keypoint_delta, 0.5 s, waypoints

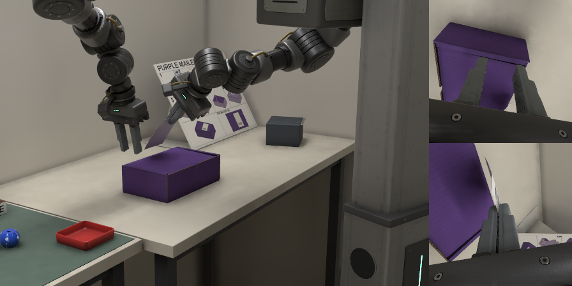R -106 356 1635, -47 70 54, -58 -71 40, 0. L -203 408 1543, 12 98 17, -82 0 57, 32. Base. Camera 540, 0 25 97, 100 0 0

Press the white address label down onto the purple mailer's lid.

R504523496502502497497496500 L501499499500500500500500500 B500500500
